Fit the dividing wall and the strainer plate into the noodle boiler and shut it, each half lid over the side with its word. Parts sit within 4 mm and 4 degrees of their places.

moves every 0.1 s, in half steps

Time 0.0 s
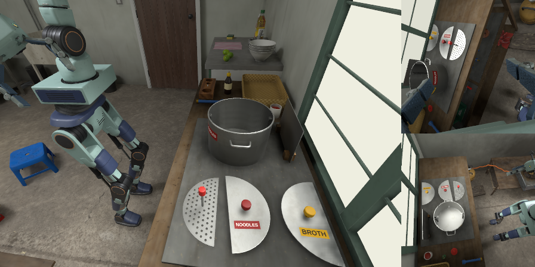C538 R405553365561574471423546455138e374453458

hold
B503502500
B512507500
B525515500
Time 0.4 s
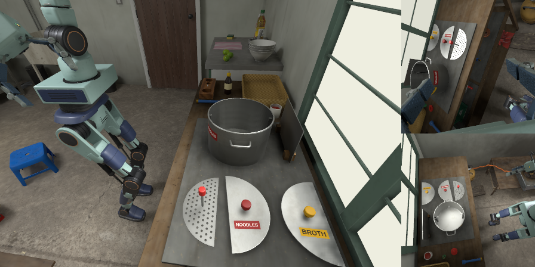C538 R408553366561574471423546455138e376453459

B537522499
B546527499
B551530499
B551531499
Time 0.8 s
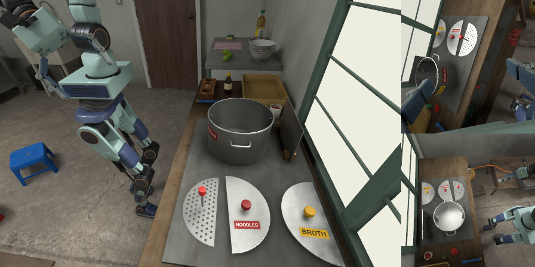C538 R429553377561574471423546455138e396453469

B550531499
B547528499
B538523499
B528517500
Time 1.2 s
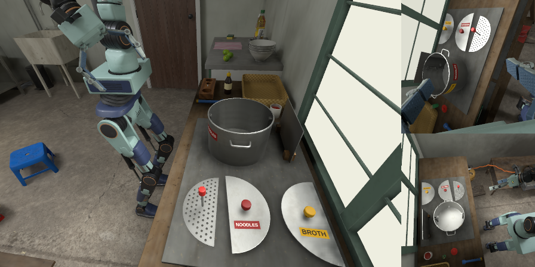C538 R449553386560574471423545456138e417453480

B516510500
hold
hold
hold
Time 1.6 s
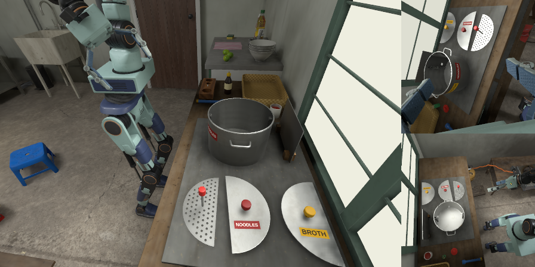C538 R451553388561574471423546456138e421453482

hold
hold
hold
hold
R515506486500502500500
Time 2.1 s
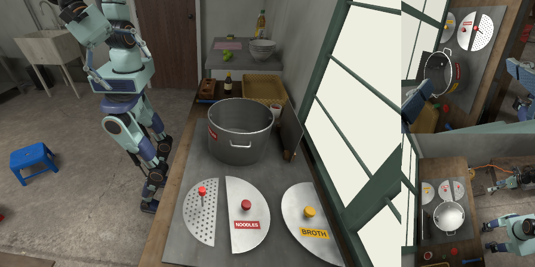C538 R451553388561574471423546456138e421453482

R533514468498502501500
R553522449496504502500
R566528440495506503497
R577530439495508503500
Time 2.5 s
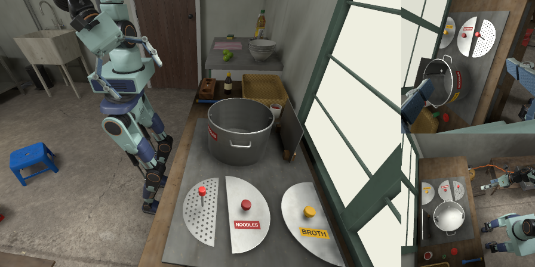C538 R461557378559574468421544457138e418453472

R579530444495510503495
R582528450493510504500
R578526459493508504496
R580526467492510502500
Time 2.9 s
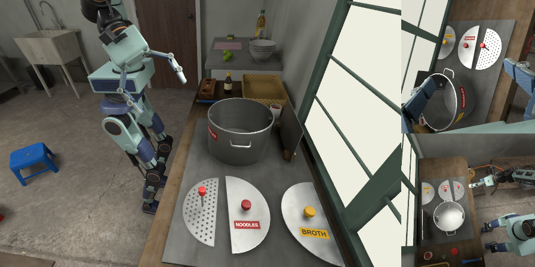C538 R479564368555575462418540460129e417454458

R579524474492510502495
R573522481495508503500
R569518486495508503500e503516449
R560520494496508504495e480522438
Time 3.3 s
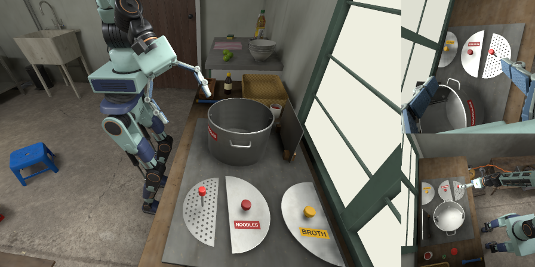C538 R495569364551574455414537464124e420457447

R549516500496506504500e462528429
R544508498496506502500e470526437
R546504497496506500500e493524450
R554510504496506502493e517522458
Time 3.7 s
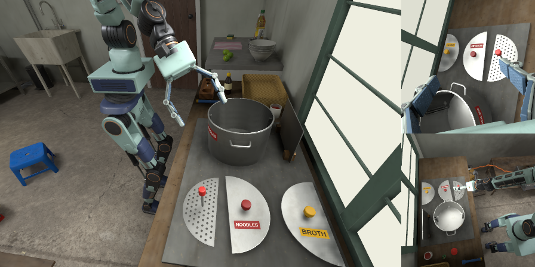C538 R505572364546574451412534468119e415463433

R569516512496508504500e537528454
R581520519494510505491
R588522528494510505500
R587520535494512505491
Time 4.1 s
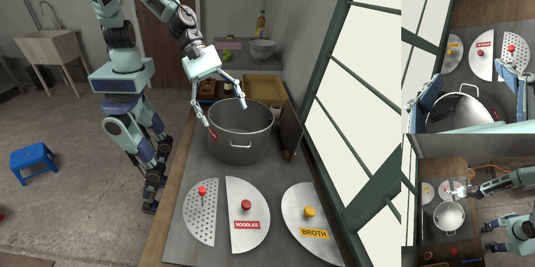C538 R521576368540574445408529473105e427469424

R585518540496512504500
R586516546496512504489
R582516551495512507500e589540489
R586516560495512507487e594546495
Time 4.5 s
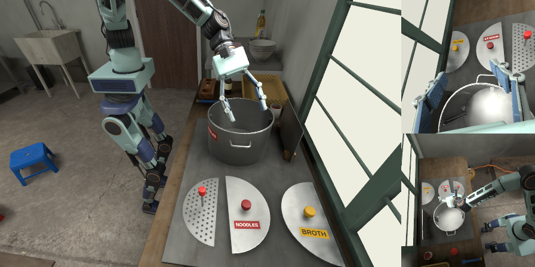C538 R539580378531574440405524481088e445477420

R586516564496512506500
R585514567496512506487
R585512571496512506500
R585514576497512508487
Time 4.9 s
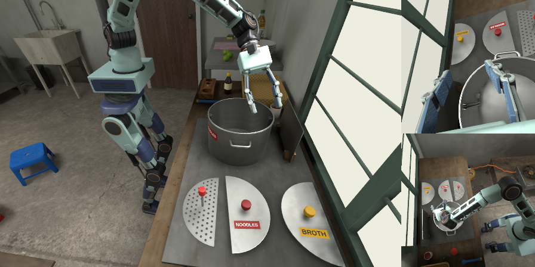C538 R557584392520574435402518490070e467488425

R585514576497512508500e598568544
R584514574496512506487e594574553
R583514572496510506500e590576567
R583512572496510506487e588584581
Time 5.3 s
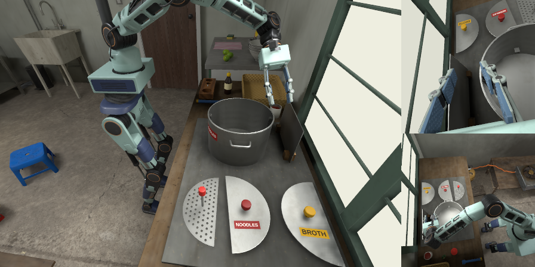C538 R575587409509573433401511498051e488504437

R578510566498510505500
R570508559498510505492
R555506546499508503500
R539504534498504501500
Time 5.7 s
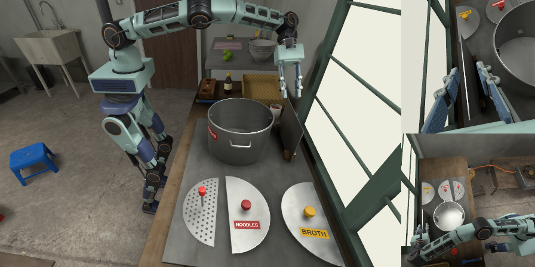C538 R589590422499574432400505506038e503524458

R520500512
R508498503
hold
hold
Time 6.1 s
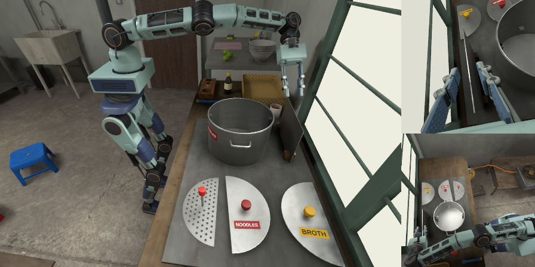C538 R591590424499573432400505507038e505529464

R502500499500500500500
hold
R500510496
R497524486500502500500
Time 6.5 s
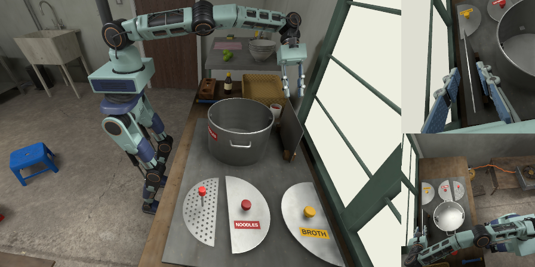C538 R591590424499573432400505507038e505530464

R496542475501502502500
R495552469501502502500
R495554464
R495554460
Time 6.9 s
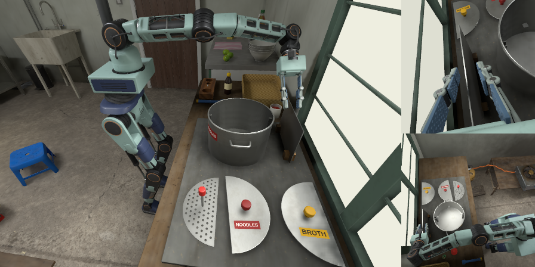C538 R590601417497573432400504508038e505536462

R495546464
R496540470500500500500
R498524483
R499512494
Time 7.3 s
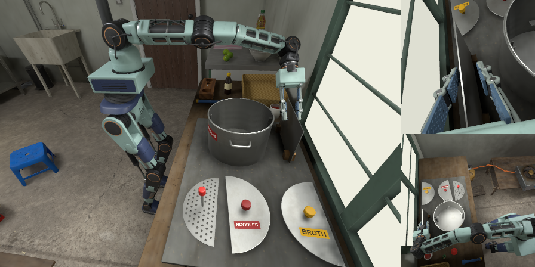C538 R589609411497573432400504508038e505541459

hold
hold
R500498500500500500462
hold
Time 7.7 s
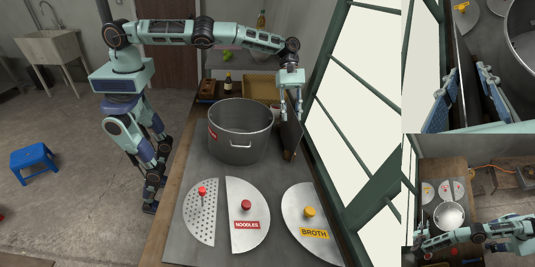C538 R589609411497573432400504508037e505541459

R500500500
hold
hold
hold
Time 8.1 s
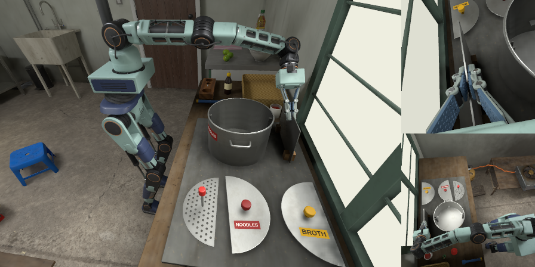C538 R589609411496573432401504509003e505541459

hold
hold
hold
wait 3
R506498499
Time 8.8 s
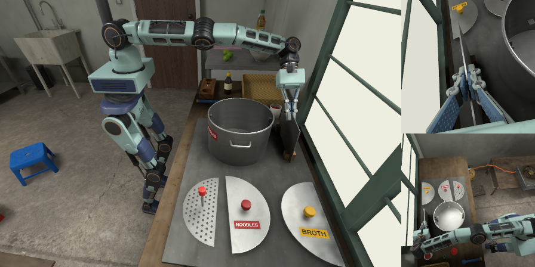C538 R589610411496573432401504511003e505542460

hold
hold
R506498499
hold
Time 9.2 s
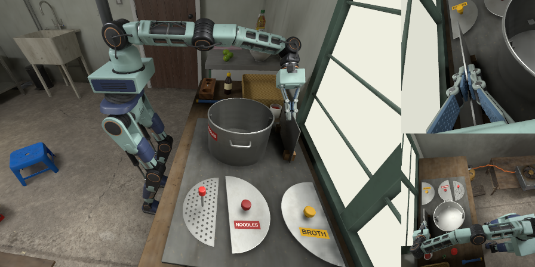C538 R589610411495573432401504511003e505543461

R506494499
R504476500
R504450500
R504418498499492498500
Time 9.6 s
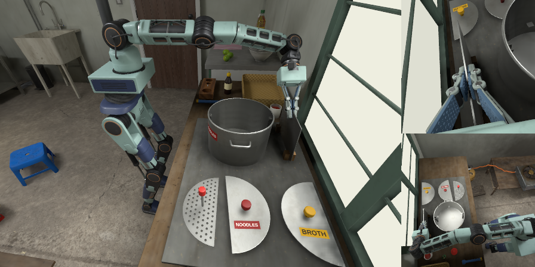C538 R589605411496573432401504510003e505540460

R504396498500486500500e480406456
R504382498498474501500e465382439
R496384497501468502500e453378438
R496388497501466502500e445388449
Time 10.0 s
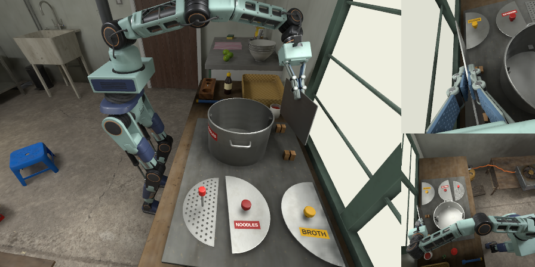C538 R590582410507573432400504494003e498517449

R496390502501466502500e444404461
R494402501498468501500e445418467
R491416500498468501500
R484432499499470503500
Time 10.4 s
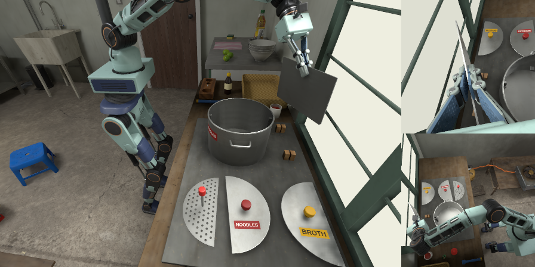C538 R589561410523573436405503469002e486498441

R479442499501470502500
R472458498500470500500
R466466499500468500500
R459480498499468503500e424454464
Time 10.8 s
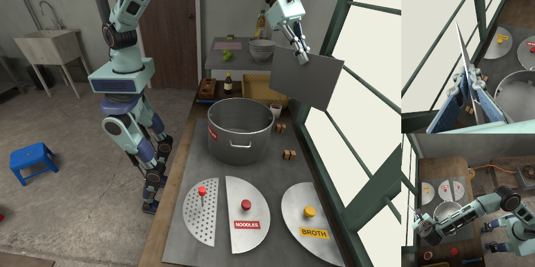C538 R584551409538573443415503447002e471484434

R454490498499468503500e423460467
R448504499499468503500e416462471
R440512501499466503500
R433518500499464503500
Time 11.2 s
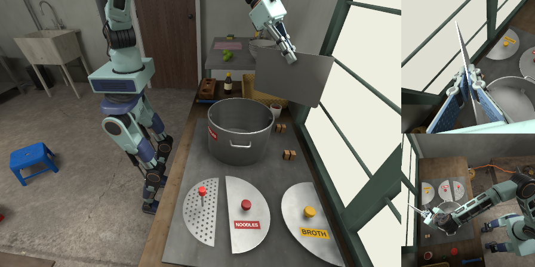C538 R573551409551573454431502427002e453476428

R430520499499464503500
R428522500499462503500e409482479
R429522502502462504500
R430524499502462504500
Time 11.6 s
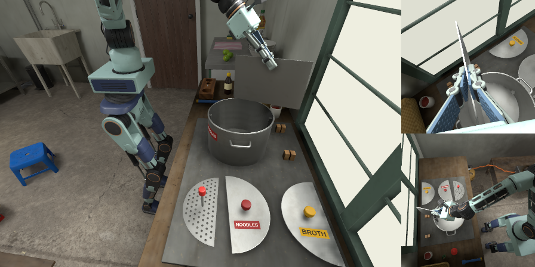C538 R558555409561573469454501411002e433471424

R430522499499462503500
R433522500498464501500
R437520500500466500500e413546443
R450514498500472500500e427552443
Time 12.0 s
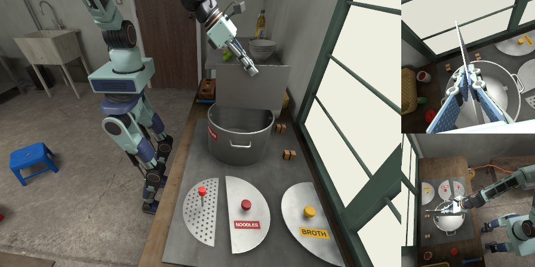C538 R543560409567573486480500402002e415475416

R467508496500480500500
R485504501
hold
hold
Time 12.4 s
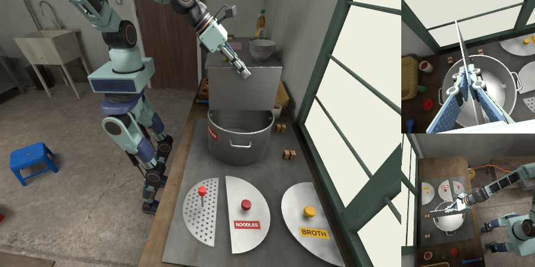C538 R539561409568573492489500401002e408481410

hold
hold
hold
R497498499
R496500500
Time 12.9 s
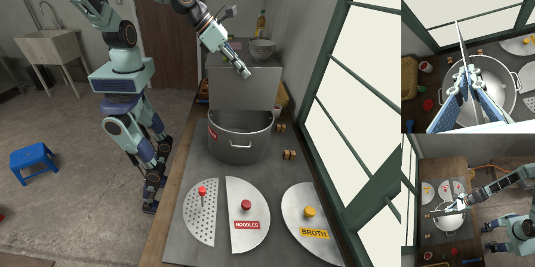C538 R539561409568573492488500401002e408481410

hold
hold
hold
R505508497501502502500
